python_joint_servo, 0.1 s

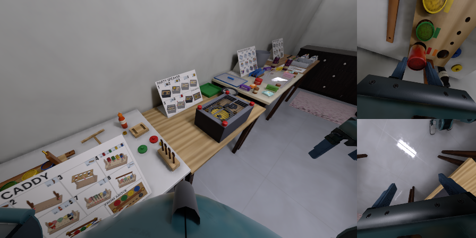R joints 25 106 -27 115 103 -83 17, 325 -462 283, 0 0 -100, 0 100 0, 110. L joints 114 101 -126 69 76 -82 112, 212 737 145, -20 16 -97, -64 -77 0, 47. Torso joints 471. Base. Camera 113 4 605, 74 3 -67, 4 -100 0
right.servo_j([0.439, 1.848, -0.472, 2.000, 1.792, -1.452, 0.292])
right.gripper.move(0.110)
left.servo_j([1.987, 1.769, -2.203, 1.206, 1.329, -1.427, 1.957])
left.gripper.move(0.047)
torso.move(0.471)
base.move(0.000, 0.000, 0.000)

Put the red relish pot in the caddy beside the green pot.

left.servo_j([1.980, 1.771, -2.219, 1.209, 1.336, -1.407, 1.963])
left.gripper.move(0.037)
